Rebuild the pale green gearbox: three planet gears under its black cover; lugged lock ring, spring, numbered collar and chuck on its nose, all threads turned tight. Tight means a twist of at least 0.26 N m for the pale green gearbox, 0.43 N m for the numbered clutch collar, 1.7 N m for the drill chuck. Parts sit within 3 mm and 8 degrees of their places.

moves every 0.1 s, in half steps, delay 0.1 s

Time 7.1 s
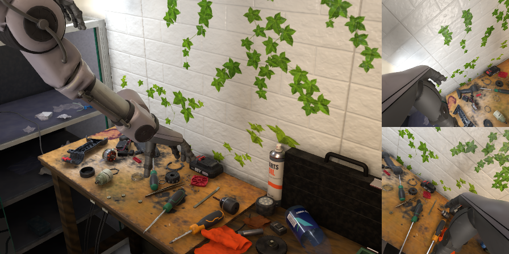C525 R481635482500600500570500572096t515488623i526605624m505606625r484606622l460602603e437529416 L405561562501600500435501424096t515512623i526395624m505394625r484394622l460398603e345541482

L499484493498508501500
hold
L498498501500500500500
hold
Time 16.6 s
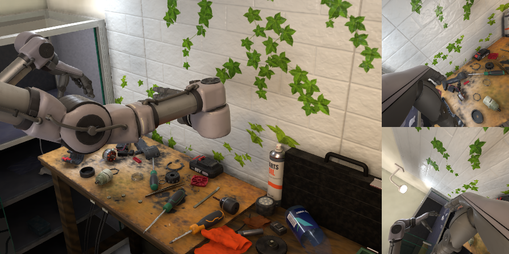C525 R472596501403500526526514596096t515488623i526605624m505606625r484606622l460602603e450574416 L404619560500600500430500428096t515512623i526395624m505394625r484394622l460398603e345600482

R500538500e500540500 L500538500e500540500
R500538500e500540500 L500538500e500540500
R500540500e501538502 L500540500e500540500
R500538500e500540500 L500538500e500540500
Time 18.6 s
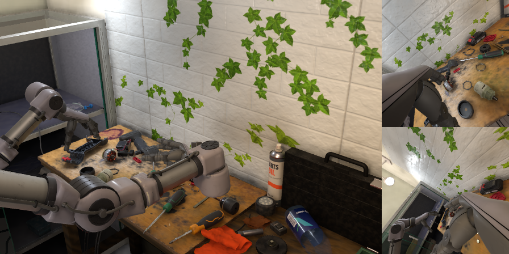C525 R472635501403500526526514596096t515488623i526605624m505606625r484606622l460602603e450616415 L404657560500600500430500428096t515512623i526395624m505394625r484394622l460398603e346641483

L500502500
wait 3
R500506500e501504502 L500506500
R500518500e501516502 L500518500e500518500
R500534500e501530502 L500534500e500534500
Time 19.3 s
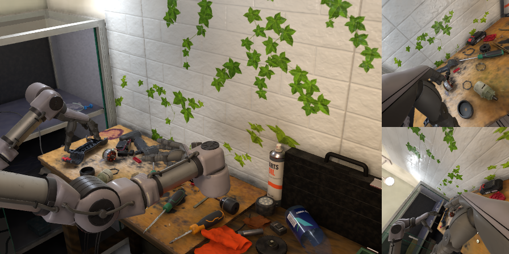C525 R472635501403500526526514596096t515488623i526605624m505606625r484606622l460602603e450617415 L404657560500600500430500428096t515512623i526395624m505394625r484394622l460398603e345641483

R499542498e501540502 L500542500e500542500
R500538500e500540500 L500538500e500540500
R500528500e500532500 L500528500e500532500
Re500514500 Le500514500
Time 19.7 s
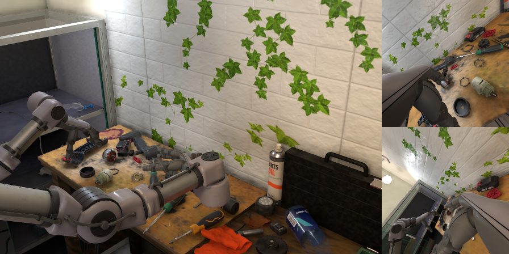C525 R472644500403500526525514596096t515488623i526605624m505606625r484606622l460602603e450625415 L404666560500600500430500428096t515512623i526395624m505394625r484394622l460398603e345649483

hold
hold
R500502500
hold
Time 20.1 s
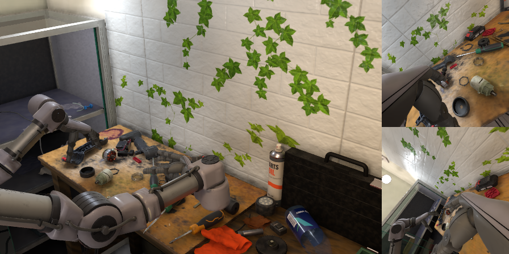C525 R472645501403500526526514596096t515488623i526605624m505606625r484606622l460602603e450626415 L404667560500600500430500428096t515512623i526395624m505394625r484394622l460398603e345651483

hold
Lr500504501
Lr502523499l503512505
Lr505557480l509542503
Lr504558455l512561479
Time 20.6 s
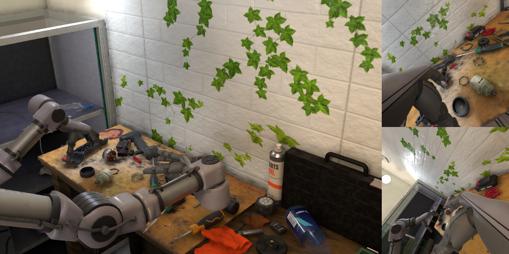C525 R472645501403500526526514596096t515488623i526605624m505606625r484606622l460602603e450626415 L404667560500600500430500428096t515512623i526395624m505394625r486412622l462407607e345651483

Lr502536451l509546455
Lr500510469l503519457
Lr500501489
Lr500500495l500500493
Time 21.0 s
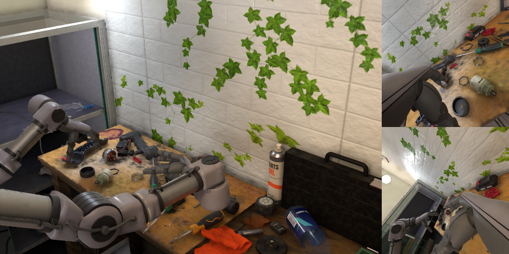C525 R472645500403500526526514596096t515488623i526605624m505606625r484606622l460602603e450626415 L404667560500600500430500428096t515512623i526395624m505394625r489461570l473463564e345651483

L500502500t500498501i500502501m500502500r500499496
L500508500t500494501i499505501m500506500l500500499
L500514500t500492501i499508501m500509500
L500516500t500490501i499510500m500510500
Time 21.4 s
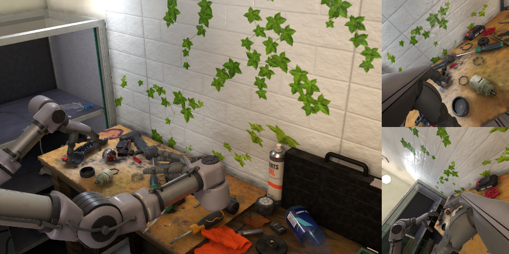C525 R472645501403500526526514596096t515488623i526605624m505606625r484606622l460602603e450626415 L404668560500600500430500428095t515508624i525399626m505398625r489460566l473463560e345651483

L500514500t500490500i499510500m500510500
L500516500t500489500i499510500m500511500
L501516502t500493500i500503500m500504500l500500499
L501516502t500499500i500499500
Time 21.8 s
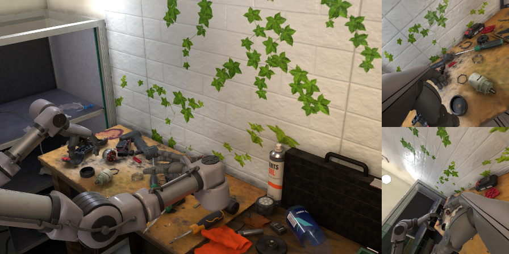C525 R472645501403500526526514596096t515488623i526605624m505606625r484606622l460602603e450626415 L404671560500600500430500428068t515495624i524412626m505411625r489460566l473463560e344651482

L500514500t500499500i500501500m500502500
L500516500t500489500i500506500m500506500r500500499
L500516500t500501500i500499500m500501500r500500499
L500514500t500502500i500500499m500499500r500500501l500500501
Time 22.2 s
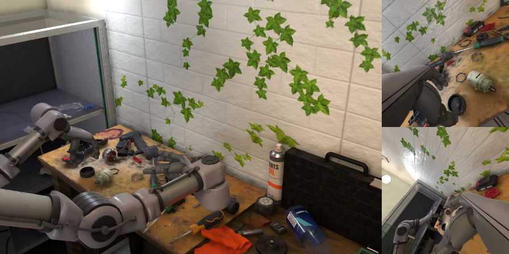C525 R472645500403500526526514596096t515488623i526605624m505606625r484606622l460602603e450626415 L405675560500600500430500428059t515489625i524415626m505415625r489460565l473463559e344652481

L500514500m500499500r500500501
L500518503i500501500
L498524501
L500528500
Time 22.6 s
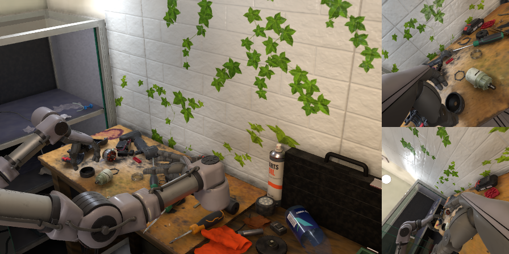C525 R472645500403500526526514596096t515488623i526605624m505606625r484606622l460602603e450626415 L404678561500600500430500428065t515493625i524413625m505414625r489460566l473463560e343652481

L502532499
L502534499
L500526500
L500514500
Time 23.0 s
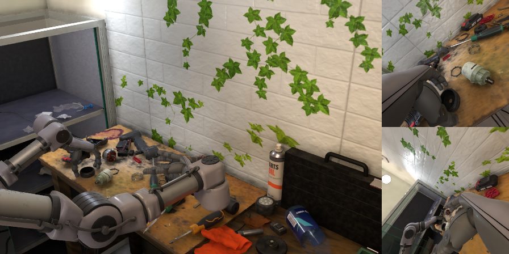C525 R472645500403500526526514596096t515488623i526605624m505606625r484606622l460602603e450626415 L405685560500600500430500428065t515493625i524413625m505414625r489460566l473463560e342653480

hold
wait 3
Lt500498500i500502500m500502500
Lt500496500i500505500m500505500
Lt500496500m500505500
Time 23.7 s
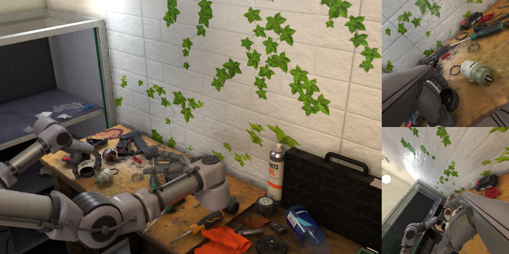C525 R472645500403500526526514596096t515488623i526605624m505606625r484606622l460602603e450626415 L405686560500600500430500428064t515493625i524414625m505414625r489460566l473463560e342654480

Lt500496500i500505500m500505500
Lt500496500i500505500m500505500
Lt500496500i500505500m500505500
Lt500496500i500505500m500505500
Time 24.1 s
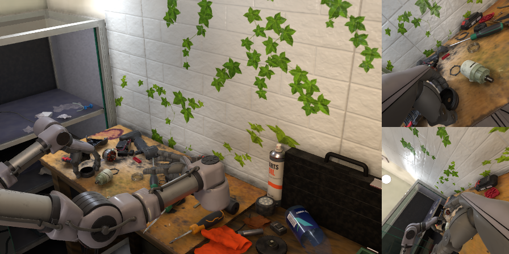C525 R472645500403500526526514596096t515488623i526605624m505606625r484606622l460602603e450626415 L405686560500600500430500428052t515488625i523420625m505421625r489460566l473463560e342654480

Lt500501500i500505500m500501500
Lt500498500i500501500m500501500
Lt501487498i500504499m500505498r500500498l500499498
Lt501476496i499509498m500510497r500500497l500500497
Lt502473494i499512497m500512496r500500497
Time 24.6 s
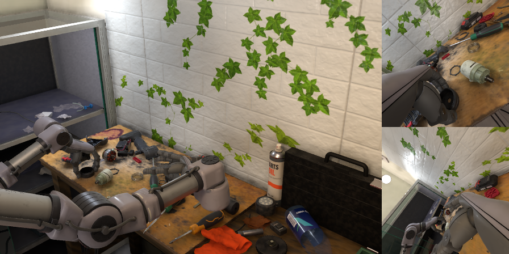C525 R472645500403500526526514596096t515488623i526605624m505606625r484606622l460602603e450626415 L405686560500600500430500428048t515486625i523424625m505424625r489460566l473462559e342654480

Lt502475495i499512498r500500497l500500498
Lt502474494i499514497m500514496r500500497l500500498
Li499514498r500500497l500500498
Lr500500497l500500498
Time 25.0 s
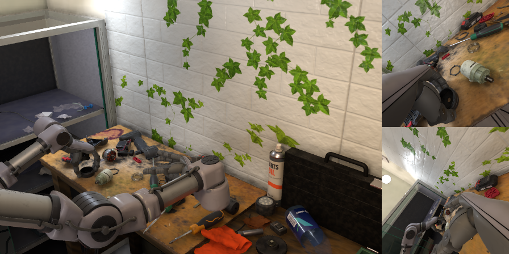C525 R472645500403500526526514596096t515488623i526605624m505606625r484606622l460602603e450626415 L405686560500600500430500428045t515484624i523424625m505424625r489460561l473462556e342654480

hold
Lr500499497l500499498
Rr500497501
Rr502477499l503488505
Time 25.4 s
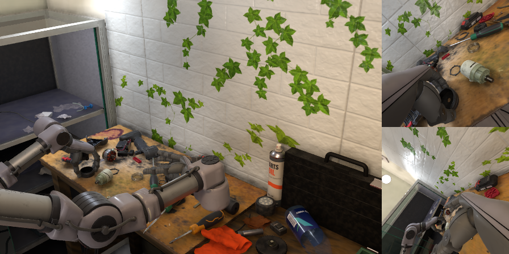C525 R472645500403500526526514596096t515488623i526605624m505606625r484606622l460602603e450626415 L405686560500600500430500428045t515484624i523424625m505424625r488459558l473462554e342654480

Rr505443480l509457503 Lt503474494r500499499l500499498
Rr504441455l512439479
Rr502464451l509454455
Rr500490469l503482457
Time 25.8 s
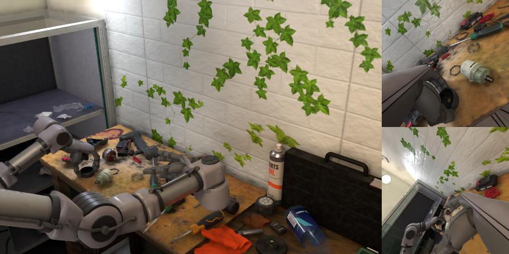C525 R472645500403500526526514596096t515488623i526605624m505606625r489549600l470556604e450626415 L405686560500600500430500428045t515484624i523424625m505424625r488458556l472461552e342654480

Rr500499490
Rr500500495l500500493
R496500501t500502501i500498501m500498500r500501496l500500498 L500494500
R481500506t500506501i499495501m500494500 L500480500
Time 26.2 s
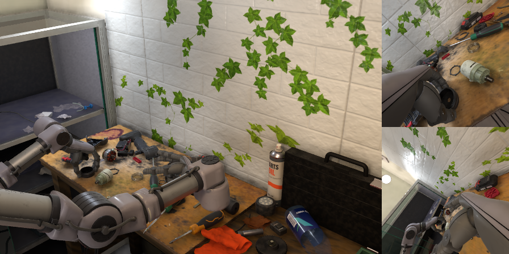C525 R472645500403500526526514596096t515488623i526605624m505606625r489539569l473538561e450626415 L405686560500600500430500428045t515484624i523424625m505424625r488458556l472461551e342654480

R462500512t500508501i499492501m500491500l500500499 L500458500502500499500
R444502518t500510501i499490500m500490500 L502436496502502496500
R438500520502500499500t500510500i499490500m500490500 L505428488502506490500
R449500515t500511500i499490500m500489500 L513446475503510479500
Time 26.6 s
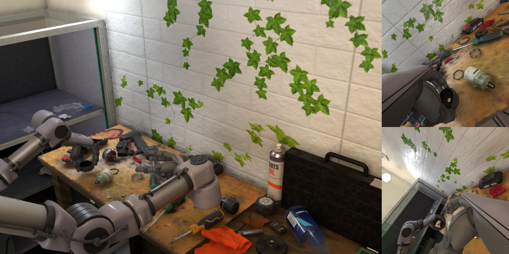C525 R465645503403500526526514596085t515497624i525596626m505597625r489540566l473537560e444634413 L405678560502600501430502429045t515484624i523424625m505424625r488458556l472461551e343653480

R467500511t500507500i500497500m500496500r500500499 L521466463505514469500
R484500503t500501500i500501500r500500499 L524478458507516465500
Rt500501500i500499500m500498500r500499500 L524482460507516465500
Rt500511500i500494500m500494500r500500499l500500499 L525482462505516466500
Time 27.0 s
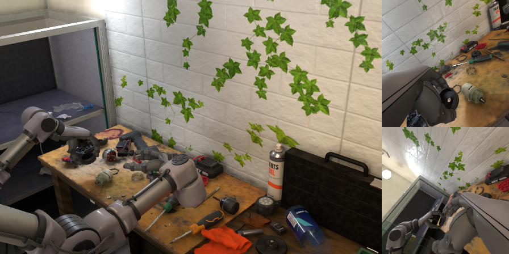C525 R457645505403501526526513596068t515506625i524589626m505589625r489540566l473537559e438639413 L410668553521598504426519436045t515484624i523424625m505424625r488458556l472461551e339656475

Rt500499500i500501500m500499500r500501500l500501500 L524480463505516466500
Rt500498500i500500499m500499500r500500501l500500501 L522482462507516465500
Rm500501500r500500501l500500501 L521484460507514465500
Ri500499500 L524484460505514466500
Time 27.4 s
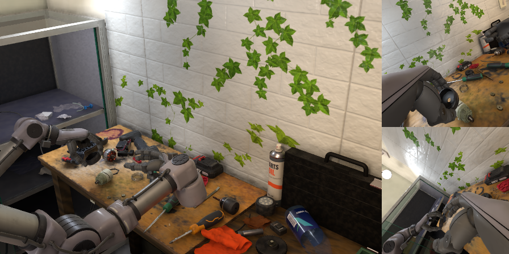C525 R457645505403500526526513596064t515508625i524588625m505586625r489540566l473538559e438639413 L416664545546589505426541447045t515484624i523424625m505424625r488458556l472461551e332659469

R500500500 L525482462507516465500
L525482462507518465500
L525484462507516465500
L525484462507516465500
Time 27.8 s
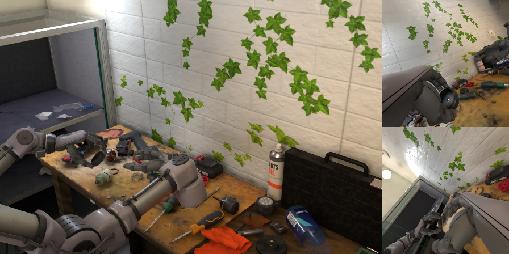C525 R457645505403501526526513596064t515507625i524587625m505586625r489540566l473538560e438639413 L422659537567574502433561457045t515484624i523424625m505424625r488458556l472461551e327661464

L527484461505516463500
L527484463505518463500
L527484463505518466500
L527484463505516466500
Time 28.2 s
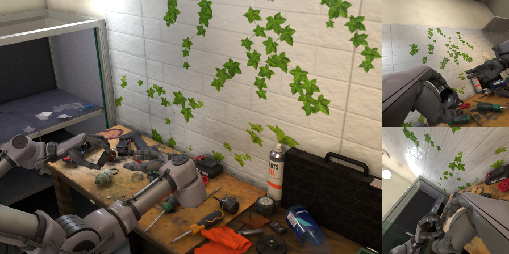C525 R457645505403501526526513596064t515507625i524587625m505586625r489540566l473538560e438639413 L429655528584554497448579468045t515484624i523424625m505424625r488458556l472461551e323662463

L528484462507516465500
L528486462507516465500
L527484463507518465500
L528484465508518467500
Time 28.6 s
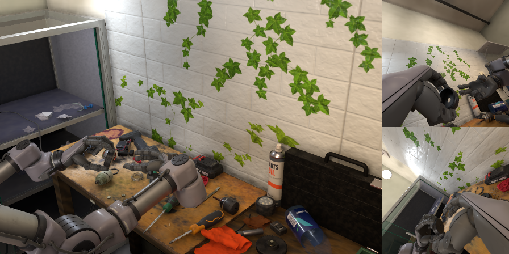C525 R457645505403500526526513596064t515507625i524587625m505586625r489540566l473538560e438639413 L435651520594532489466591477045t515484624i523424625m505424625r488458556l472461551e323662466

L528484465508518467500
L526484466506516468500
L523486472503514473500
L517490480503510482500
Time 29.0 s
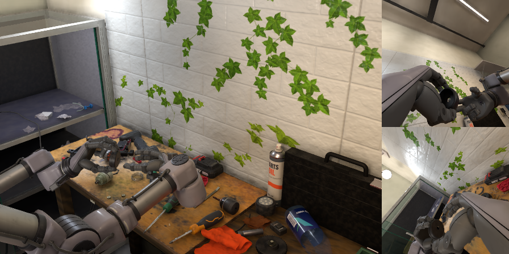C525 R457645505403500526526513596064t515507625i524587625m505586625r489540566l473538560e438639413 L441647512597509479487598485045t515484624i523424625m505424625r488458556l472461551e329660471

L511494488504506489500
hold
L500500497
L499500498500502500500
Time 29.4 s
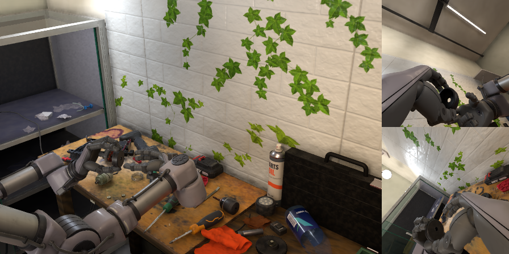C525 R457645505403500526526513596064t515507625i524587625m505586625r489540566l473538560e438639413 L443645509597500475497599488045t515484624i523424625m505424625r488458556l472461551e334658473

hold
hold
hold
R487500503
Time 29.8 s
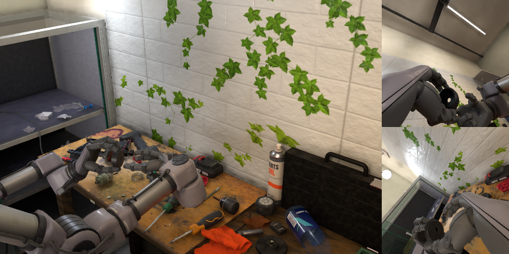C525 R457645505403500526526513596064t515507625i524587625m505586625r489540566l473538560e438639413 L443645509597500474497599488045t515484624i523424625m505424625r488458556l472461551e334658473

R473500508
R464500510
R464498510
R468498509
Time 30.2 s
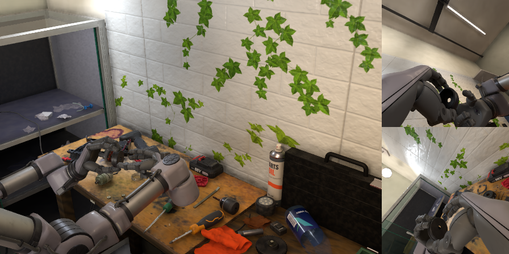C525 R451645507403501526526513596064t515507625i524587625m505586625r489540566l473538560e434642413 L443645509597500474496599488045t515484624i523424625m505424625r488458556l472461551e334658473

R473500508 Lt503474494i499514497m500513497r500499500l500499500
R483500505
R494500502
hold
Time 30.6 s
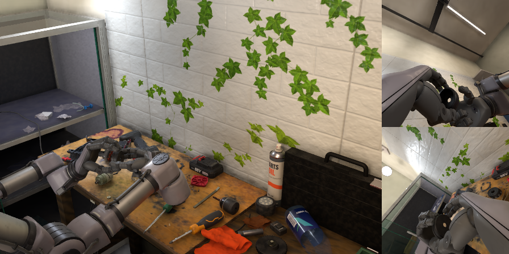C525 R446645508403501526526513596064t515507625i524587625m505586625r489540566l473538560e429645413 L443645509597500474496599488045t515484624i523424625m505424625r488457556l472460551e334658473

hold
Rt500501500i500498500m500498500
Rt500504500i500495500m500495500
Rm500495500
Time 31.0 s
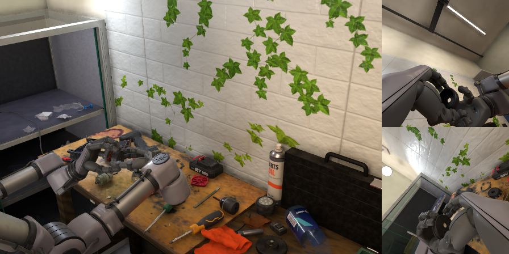C525 R447645508403500526526513596063t515508625i524586625m505585625r489540566l473538560e429644414 L443645509597500474496599488045t515484624i523424625m505424625r488457556l472460551e334658473

Rt500504500i500495500m500495500
Rt500504500i500495500m500495500
Rt500504500i500495500m500495500
Rt500504500i500495500m500495500
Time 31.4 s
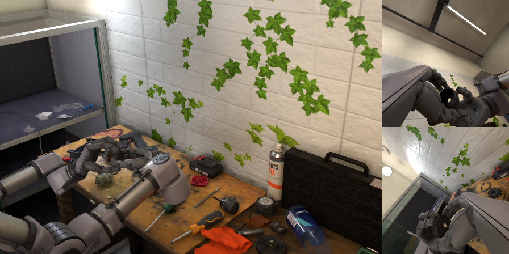C525 R447645508403500526526513596051t515513625i523579625m505578625r489540566l473538560e429644414 L443645509597500474496599488045t516484624i523424625m505424625r488457556l472460551e334658473

Rt500504500i500495500m500499500
Ri500498500m500498500
Rt501514498i500494499m500493498r500500498l500500498
Rt501523496i499489498m500488497r500500497
Rt502526494i499487497m500487496r500500497l500500497
Rt502527494i499486497m500485496r500500497
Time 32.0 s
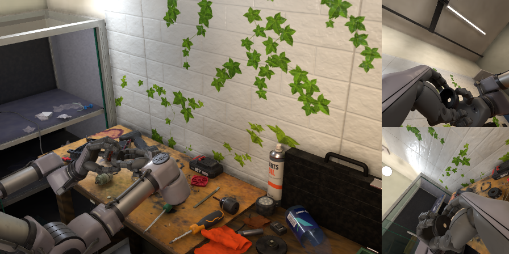C525 R447645508403501526526513596046t515515624i523576625m505577625r489540564l473538558e429644414 L443645509597500474496599488045t516484624i523424625m505425625r488457556l472460551e334658473

Rr500500497l500500498
Rr500500497l500500498
Rr500500497l500500498
hold
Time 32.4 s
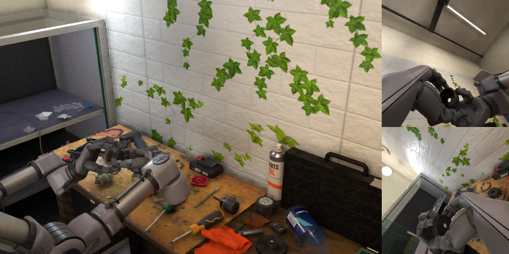C525 R447645508403500526526513596045t515516624i523576625m505576625r489540560l473538556e429644414 L443645509597500474496599488045t516484624i523424625m505425625r488457556l472460551e334658473

Rr500501497l500501498 Lt501480496i499511498m500510498
Lt500493499i500504499m500503499
Lt500501500i500499500m500499500
Rr500501499l500501498
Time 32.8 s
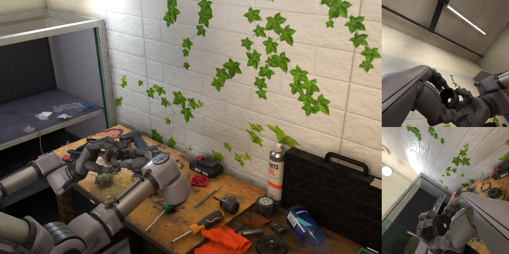C525 R447645508403501526526513596045t515516624i523576625m505576625r488541557l473538553e429644414 L443645509597500474496599488047t516486624i523424625m505424625r488457556l472460551e334658473

Li500499500m500499500
Lt501500500i500499500m500499500
Lt500502500i500497500m500497500
Lt500506500i501494500m500494500r500501503l500501502
Lt499508500i501491500m500491500r500501505l501502505
Li501492500m500492500r500501505l501502506
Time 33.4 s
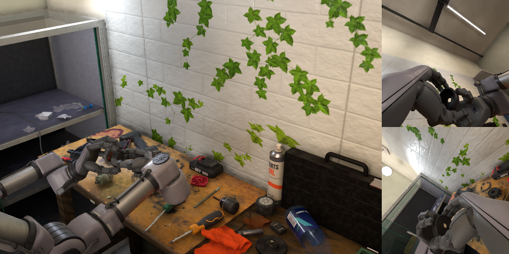C525 R447645508403501526526513596045t515516624i523575625m505576625r488542556l472539551e429644414 L443645509597500474496599488055t516489624i524419625m505420625r488457557l472460552e334658473

Lr500501505
Lt500501500r500501504l500500503
Lr500501504l500500502
hold
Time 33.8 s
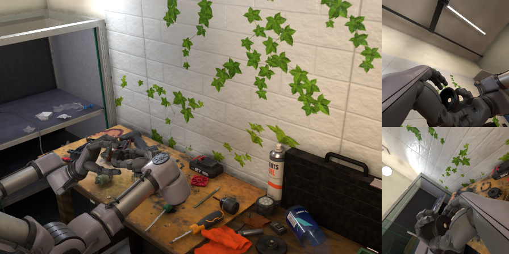C525 R447645508403501526526513596045t515516624i523575625m505576625r488542556l472539551e429644414 L443645509597500474496599488069t515495624i524412625m505412625r489459564l473462558e334658473

Lt500499500
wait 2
R510500496 L486500505t500496500i500504500m500504500
R519500494500498500500 L470500508t500495500i500505500m500505500
R520504496502496493500 L465500512498502504500t500495500i499505500m500505500
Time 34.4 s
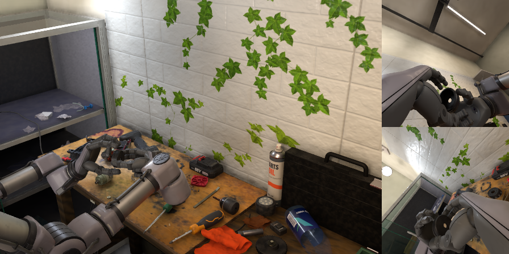C525 R447645508403500526526513596045t515516624i523575625m505576625r488542556l472539551e430644413 L442645509597500474497599488067t515494624i524412625m505413625r489460566l473462559e333658473

R516508497505492485500 L471496512498508510500t500494500
R513510499507486478500 L481492511499516517500t500499500
R508512501509484474500 L492490512497522524500t500496500i500503500m500503500
R508514501511482470500 L498486515497524530500t500501500i500501500m500501500
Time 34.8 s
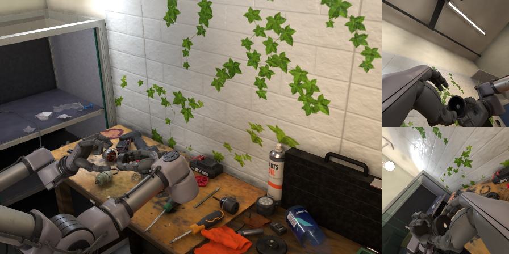C525 R451646507402509520521507598045t515516624i523575625m505576625r488542556l472539551e435639416 L436644511595507468489598487056t515488624i524417625m505417625r489460566l473462559e327659475

R507514499512480468500 L499486514495524531500
R506514500511480467500 L499490514494522532500i500499500m500499500
R506514500511482467500 L500494516494518532500
R507516499511482467500 L499498517492516533500
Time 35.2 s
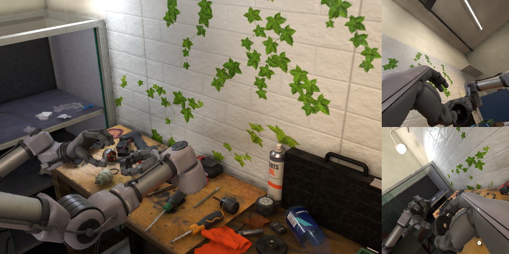C525 R452650506405530508507496600045t515516624i523575625m505576625r488542556l472539551e439632422 L435643513584525452465593487055t515488624i524418625m505418625r489460566l473462559e328657481

R507516499509482468500 L499500520488512535500
R506514500509482468500 L501504523486508536500
R504514499511480467500 L503508524485504534500
R504516499512480468500 L503512524485498534500
